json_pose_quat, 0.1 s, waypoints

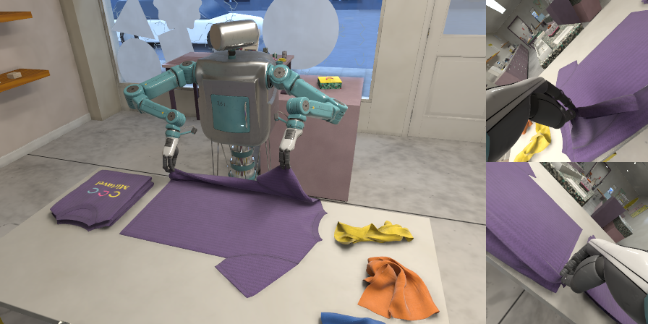R 511 -133 868, 0 1 -100, 100 1 0, 0, tips 9 45 121, 18 53 123, 4 59 125. L 533 375 976, -1 0 -100, -100 2 1, 0, tips 17 -46 122, 23 -58 126, 3 -50 123. Base. Camera 1656 627 1618, -82 -31 -48, -33 94 -4
{"right": {"position": [0.511, -0.133, 0.868], "rotation": [0.002, -0.705, -0.709, -0.002], "gripper": 0.000, "thumb": [0.009, 0.045, 0.121], "index": [0.018, 0.053, 0.123], "middle": [0.004, 0.059, 0.125]}, "left": {"position": [0.533, 0.375, 0.976], "rotation": [0.004, 0.699, -0.715, -0.002], "gripper": 0.000, "thumb": [0.017, -0.046, 0.122], "index": [0.023, -0.058, 0.126], "middle": [0.003, -0.050, 0.123]}, "base": [0.000, 0.000, 0.000]}

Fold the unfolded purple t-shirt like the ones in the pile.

{"right": {"position": [0.524, -0.135, 0.863], "thumb": [0.019, 0.070, 0.108], "index": [0.020, 0.037, 0.115], "middle": [0.005, 0.046, 0.120]}, "left": {"position": [0.579, 0.375, 0.956], "rotation": [-0.001, 0.687, -0.726, 0.000], "gripper": 0.001, "thumb": [0.019, -0.072, 0.107], "index": [0.019, -0.034, 0.115], "middle": [0.004, -0.044, 0.119]}}
